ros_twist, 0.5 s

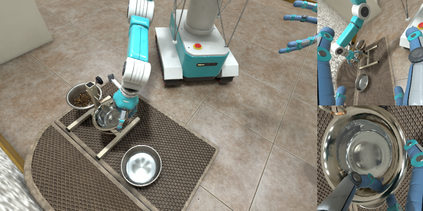R 530 -443 210, 1 -31 -95, 10 95 -30, 5, tips 0 14 106, 61 0 123, 0 32 129, -63 0 124. L 474 81 505, -43 -84 -33, -90 44 5, 126, tips 0 73 123, 73 0 123, 0 -73 123, -73 0 123. Camera 892 -387 753, -57 13 -81, 13 99 7

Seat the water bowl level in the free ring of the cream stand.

right_twist: {linear: {x: -0.005, y: -0.005, z: -0.024}, angular: {x: 0.10, y: 0.04, z: 0.01}}
right_gripper: {position: 0.000}
right_thumb: {thumb_x: 0.000, thumb_y: 0.000, thumb_z: 0.000}
right_index: {index_x: 0.000, index_y: 0.000, index_z: 0.000}
right_middle: {middle_x: 0.000, middle_y: 0.000, middle_z: 0.000}
right_ring: {ring_x: 0.000, ring_y: 0.000, ring_z: 0.000}
left_twist: {linear: {x: 0.000, y: 0.000, z: 0.000}, angular: {x: 0.00, y: 0.00, z: 0.00}}
left_gripper: {position: 0.126}
left_thumb: {thumb_x: 0.000, thumb_y: 0.000, thumb_z: 0.000}
left_index: {index_x: 0.000, index_y: 0.000, index_z: 0.000}
left_middle: {middle_x: 0.000, middle_y: 0.000, middle_z: 0.000}
left_ring: {ring_x: 0.000, ring_y: 0.000, ring_z: 0.000}
